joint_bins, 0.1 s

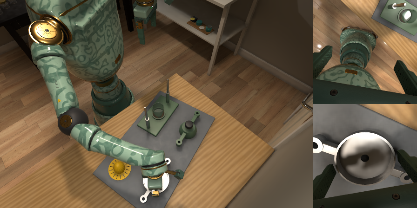R joints 59 46 -50 53 96 -103 10, 537 -480 42, -1 0 -100, 37 -93 0, 109. L joints 125 10 -93 103 152 -104 124, 348 -20 349, 0 0 -100, 0 -100 0, 110. Torso joints 371. Base. Camera 633 -632 826, -23 51 -83, 94 34 -5

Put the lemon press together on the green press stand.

127 126 128 125 126 131 125 254 128 128 128 128 128 128 128 255 128 128 128 128
